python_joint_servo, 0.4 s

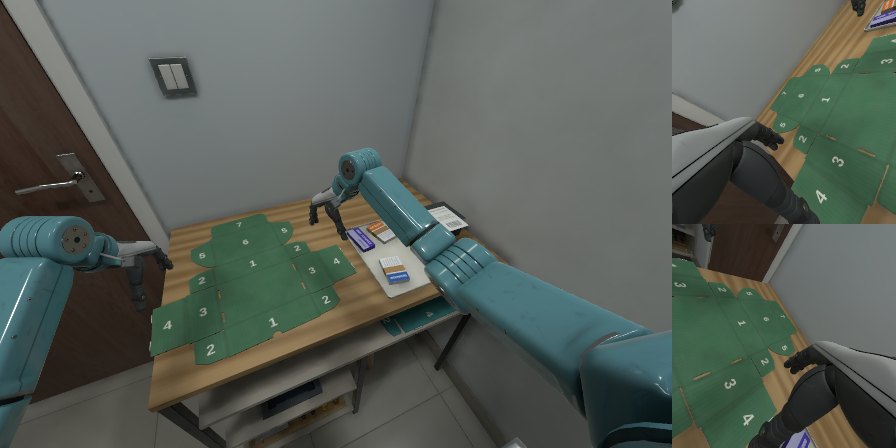R joints 62 17 -26 66 38 -81 -8, 649 -210 140, -10 -4 -99, 90 42 -11, 96, tips 15 -12 123, 21 106 124, 4 106 125. L joints 53 16 -22 81 28 -89 5, 616 201 140, -11 3 -99, -96 26 11, 96, tips 15 12 123, 21 -106 124, 4 -106 125. Torso joints 297. Base. Head -22 39. Camera 151 -32 584, 72 -29 -63, -37 -93 0
right.servo_j([1.076, 0.304, -0.454, 1.152, 0.663, -1.410, -0.143])
right.gripper.move(0.096)
right.move_thumb(0.015, -0.012, 0.123)
right.move_index(0.021, 0.106, 0.124)
right.move_middle(0.004, 0.106, 0.125)
left.servo_j([0.932, 0.280, -0.378, 1.419, 0.484, -1.545, 0.081])
left.gripper.move(0.096)
left.move_thumb(0.015, 0.012, 0.123)
left.move_index(0.021, -0.106, 0.124)
left.move_middle(0.004, -0.106, 0.125)
torso.move(0.297)
base.move(0.000, 0.000, 0.000)
head.move(-0.384, 0.683)

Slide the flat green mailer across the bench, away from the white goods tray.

right.servo_j([1.081, 0.311, -0.419, 1.239, 0.648, -1.477, -0.123])
left.servo_j([0.949, 0.289, -0.363, 1.491, 0.488, -1.603, 0.098])
torso.move(0.267)
